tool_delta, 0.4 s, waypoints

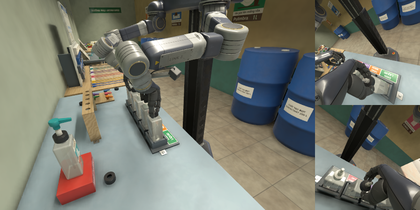R -133 271 717, 0 100 0, 96 0 27, 31, tips 15 23 124, 24 70 125, 7 69 125, -10 40 66, -21 39 60. L -26 272 470, 0 100 0, -22 0 -98, 27, tips 16 -25 124, 24 -66 125, 6 -68 125, -10 -43 57, -22 -41 52. Base. Camera 1222, -2 46 89, 100 5 0

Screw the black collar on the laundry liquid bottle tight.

R500500500500500500481t501516496i499493498m499492497r500501498l501500497 L501500500500501504510t500505500i500493500m500494500r500501502l500501502 B500500500
